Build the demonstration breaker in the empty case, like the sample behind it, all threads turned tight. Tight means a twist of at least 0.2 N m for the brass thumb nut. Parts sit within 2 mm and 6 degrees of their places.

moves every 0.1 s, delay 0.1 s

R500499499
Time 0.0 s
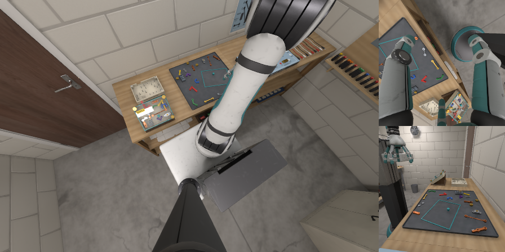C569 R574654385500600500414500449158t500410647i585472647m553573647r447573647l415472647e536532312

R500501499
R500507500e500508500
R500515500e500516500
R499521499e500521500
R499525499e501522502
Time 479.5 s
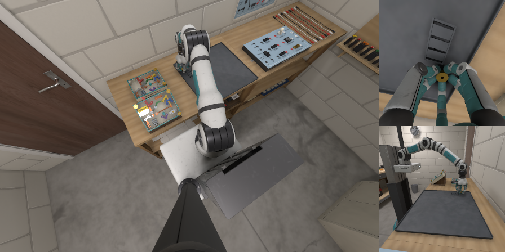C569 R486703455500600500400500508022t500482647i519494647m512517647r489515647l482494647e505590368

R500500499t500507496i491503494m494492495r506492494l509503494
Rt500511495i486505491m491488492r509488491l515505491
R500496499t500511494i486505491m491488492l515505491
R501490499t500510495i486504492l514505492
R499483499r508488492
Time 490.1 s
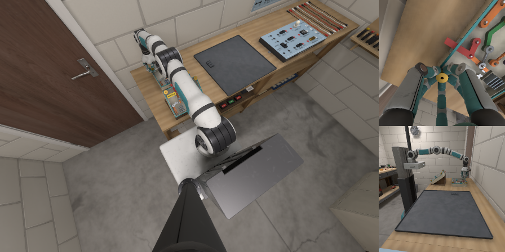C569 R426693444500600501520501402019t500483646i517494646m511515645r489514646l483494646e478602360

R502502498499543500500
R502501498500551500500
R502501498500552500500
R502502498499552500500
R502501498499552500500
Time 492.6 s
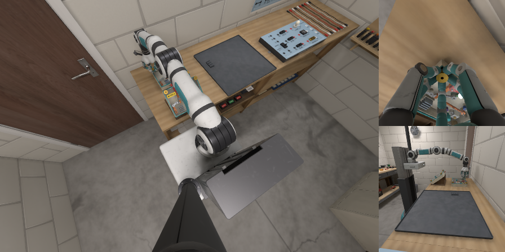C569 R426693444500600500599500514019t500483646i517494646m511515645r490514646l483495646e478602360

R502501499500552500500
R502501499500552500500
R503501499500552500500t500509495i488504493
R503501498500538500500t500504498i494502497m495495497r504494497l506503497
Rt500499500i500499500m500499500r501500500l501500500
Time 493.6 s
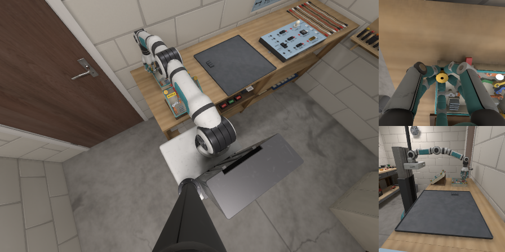C569 R426693444500600500599500486024t500480646i520494647m512517646r488516646l481494647e478602360

R502498499500447500500t500494500i505498500r497505500
R501497499500448501500i504498500r498504500
R501498499500448500500t500498500i501499500m501501500
R502498499500447500500m500500501
R502499499500447500500
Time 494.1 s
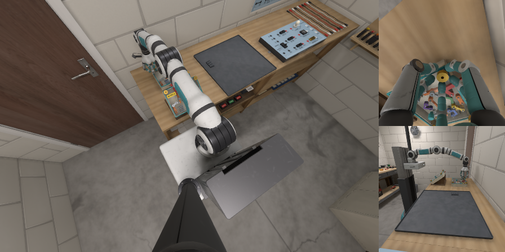C569 R426693443500600500566500576034t500475646i524492646m515521646r485520646l477493647e478601359

R502499499500448500500
R501499499500448500500
R501498499500448500500
R501499499500448500500
R501499499500447500500
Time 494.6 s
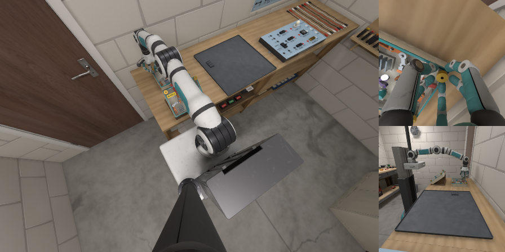C569 R426693443500600500473500596034t500474646i523492646m514520647r485520646l477493647e478601360

R502499499500447500500
R502499499500448500500
R502499499500448500500
R501499499500448500500
R501498499500448500500
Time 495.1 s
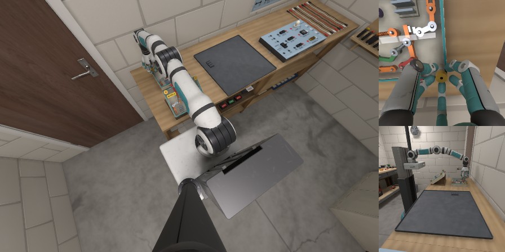C569 R426693443500600500405500530034t500474646i523492646m514520647r485520646l477493647e478601360

R501499499500448500500
R502499499500447500500
R502499499500447500500
R502498499500448500500
R501499499500448500500
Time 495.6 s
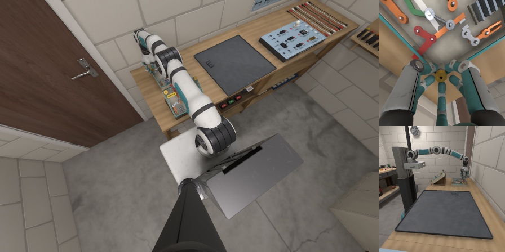C569 R427693443500600500423500436034t500474646i523492646m514520647r485520646l477493647e478602360

R501499499500448501500t500503500i498501500m498497500r501498500l503501500
R501499499500448501500t500505500i496502500m497495500r502497500l505501500
R502498500501456500500i496502500r502497500l505501500
R502499499501476500500t500505500i496502500m497495499r503496500l505502499
R501499499500493500500t500505500i495502500m496495500l505502500
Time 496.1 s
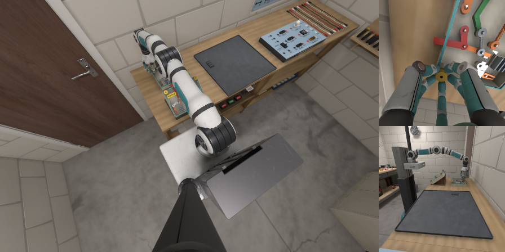C569 R426693443500600500492500400025t500479647i520494647m511516647r487517646l481494647e478601359

Rt500500499r503496500l501500500
Rt500499499i499500499m500500499r503496500
R501500498500508500500t500503499i497501499m498497498r501499499l504501498
R501500499500529500500t500509497i492503495m495493495r503495496l510504495
R502499499500546500500t500512495i486505492m491488493r506491493l515505492
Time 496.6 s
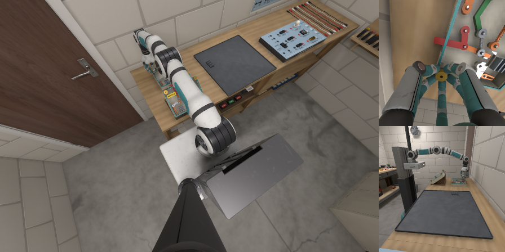C569 R426693443500600500474500404021t500480647i518494647m510514647r490515646l482495647e478602360

R502499499500552501500t500513494i483506491m490486491r507488492l517505491
R501499499500552501500i485506492
R501498498500552500500l517504491
R501499498500553500500r507488493
R502499499500553500500
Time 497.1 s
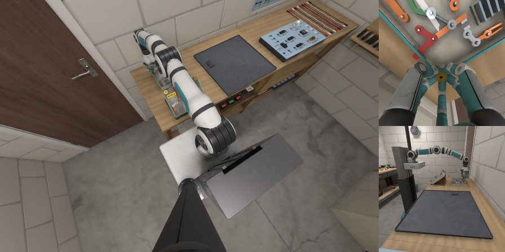C569 R426693443500600500405500469019t500481647i516494646m509513646r490515646l482495647e478601359

R502498499499553500500
R502499498499553500500
R502499498500552500500
R502498498500552500500i487506492m492486491r507487492l518503490
R502498498500553500500
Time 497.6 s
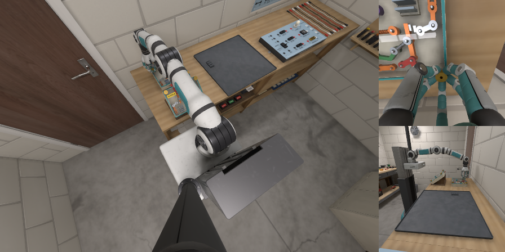C569 R426693443500600500422500563019t500482647i516495646m509514647r490515646l482495647e478602359

R502499498500553500500
R502498498500553500500
R502498498500553501500
R502498498500552501500m493485491r506486491
R502498497499552500500
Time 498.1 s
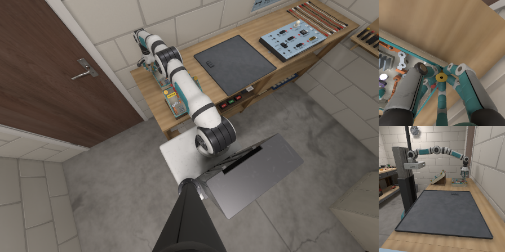C569 R426693443500600501510500599019t500482646i517495646m509514647r490515646l483495647e478601359

R502498497499553500500
R502498497500553500500
R502498497500553500500
R501498497500552500500
R501498497500552500500
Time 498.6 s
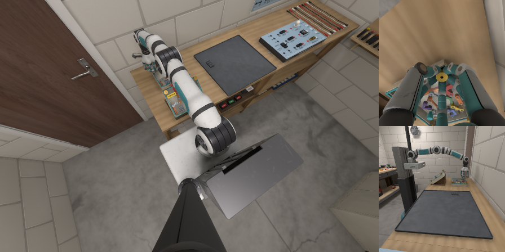C569 R427693443500600500589500545019t500482647i517495646m510514647r490515645l483495647e478601359

R501498497500553500500
R501498498500553500500
R501498498500552500500i485507492m491486491r505486493
R501498498500552501500
R501498498500549501500t500508496i489506494m493489494r504489495l513502494
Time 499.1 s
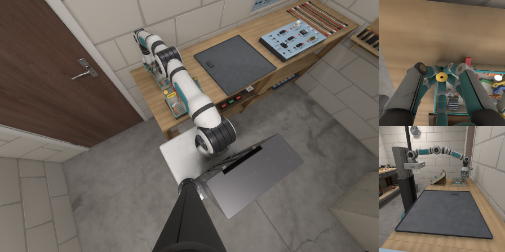C569 R427693443500600501587500450019t500482647i517495647m510514647r490515646l483495647e478601359

R501498498499530500500t500503499i496502498m498496498r501496498l504501498
R501498498499505500500t500500499i500500499m501500500r500501500l500501500
R500498498500478500500t500500499i501500500m501501500l500500499
R500499498500458500500t500500499r500501499l499500499
R501499498500449500500t500500499i500500499m501500499r499501499
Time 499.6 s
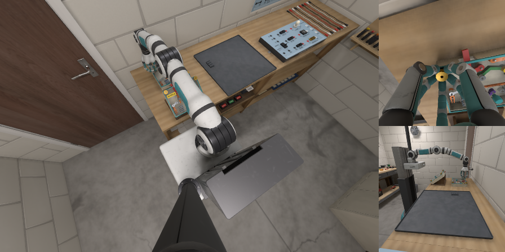C569 R426693443500600500590500455023t500480647i520494647m511516648r490516646l482495647e478602359

R501499499500447500500t500497500i502499499m502501499r498503500l497499500
R501499500500447501500t500495500i504497499m505504499r496505500l494498500
R501499499500447501500i504497499m505504499r496504501
R502499499500448500500i503498500r498502501
R501499499500448500500i501500500m501501500r499500501
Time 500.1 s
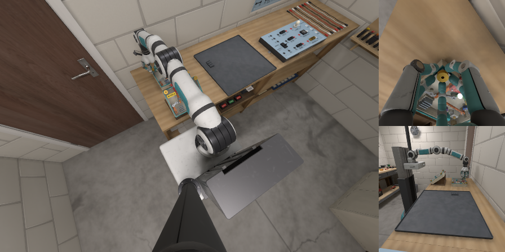C569 R426693443500600500586500551034t500475646i524492646m516520646r486520646l477493646e478602360

R501499499500448500500m499500500
R502498500500448500500
R502499500500447500500
R502499499500447501500
R501498499500448501500
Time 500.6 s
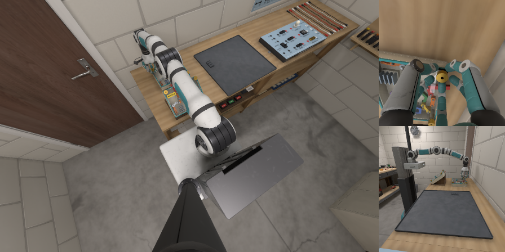C569 R426693443500600500504500600034t500475646i524492646m515520646r486520646l476493646e478602360

R501498499500448500500
R502500499500448500500
R502499499500448500500
R502498499501447500500
R501499499501447500500
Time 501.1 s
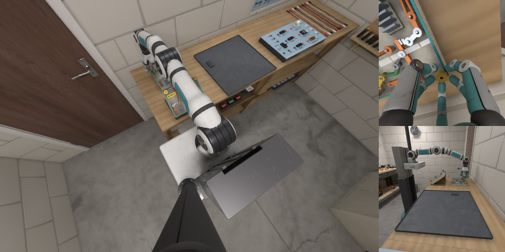C569 R426693443500600500418500558034t500475646i524492646m515520646r486520646l476493646e478602359

R501499499500448500500
R501499499499448500500
R502499499500448500500
R502499499500448500500
R501498499500448500500
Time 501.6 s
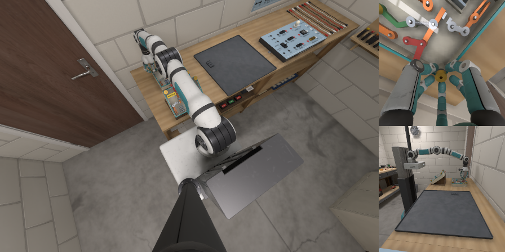C569 R426693443500600500407500464034t500475646i524492646m515520646r486520646l476493646e478602360

R501499499500447500500
R501499499500447501500t500501500l501500500
R502499499500448501500t500504500i497501500m498497500r502497500l504501500
R502498500501449500500t500505500r503496500
R502498500501463500500t500505500i496501500m498497500l504501500
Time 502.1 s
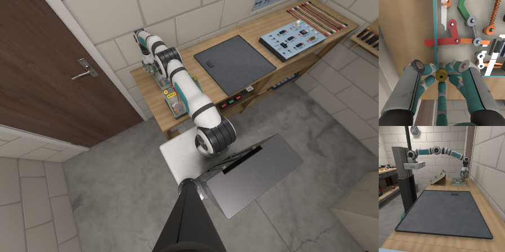C569 R426693443500600500479500402029t500478647i522493646m514519646r487518647l478493646e478602360

R501499499500484500500t500505500i496501500m498497500r503496500l505501500
Rt500505500i496501500m498497500r503496500
Rt500499500i496501500m498496500r503496500l505501500
R501499498500501500500i501500500m497496500l500499500
R501500498500516500500t500505498i496501498m498497498r503496498l504501498
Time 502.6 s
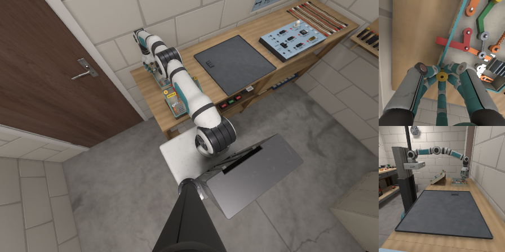C569 R426693443500600500493500400022t500480647i519493647m512515647r490514647l482494647e478602360

R502500499500538500500t500511496i491503495m495494496r505492495l509503495
R502499499500550500500t500514493i485505492m491490492r508489491l515505491
R502499499500552500500t500514493r508488491l515505491
R502499498500552501500l515504492
R502498498500553501500t500512494i487503493l515503492
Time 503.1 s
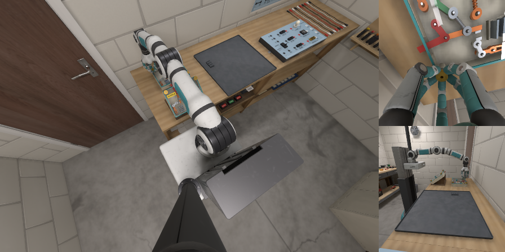C569 R426693443500600500420500440019t500482647i518495646m511514646r490513646l483495646e478602359

R502498498500553500500
R501499498499552500500
R501498498499552500500
R501498497500553500500
R501498497500553500500i487501493
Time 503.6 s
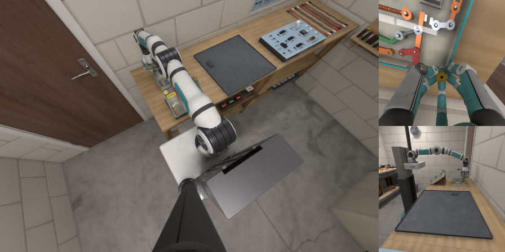C569 R426693443500600500406500535019t500482647i517495646m510515646r490513646l483495646e478602359

R501498497500553501500
R501498498500553501500
R501498498499552500500
R501498498499552500500
R500498497500553500500
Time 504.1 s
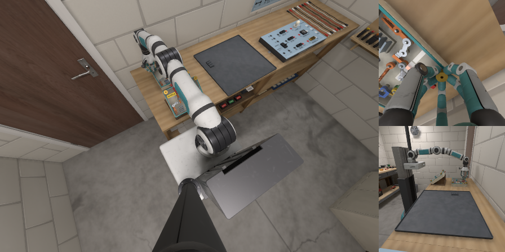C569 R427693444500600500479500598019t500483647i517495645m511515646r490514646l483495646e478603359

R500498497500553500500
R500498498500553501500
R500498498500552501500
R500498498500552500500
R500498498500553500500
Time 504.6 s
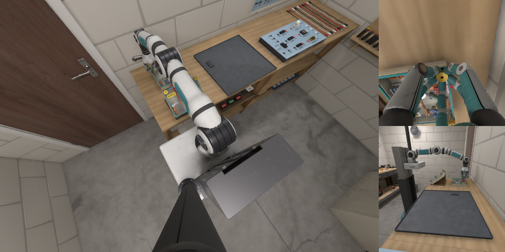C569 R426693443500600500570500571019t500483647i518495646m511515646r490514646l483495646e478602360

R500498498500553500500i487500494m491489492r508487492l515502492
R500498498500553500500
R500498498500552500500
R500498499501552500500
R500498499501553500500
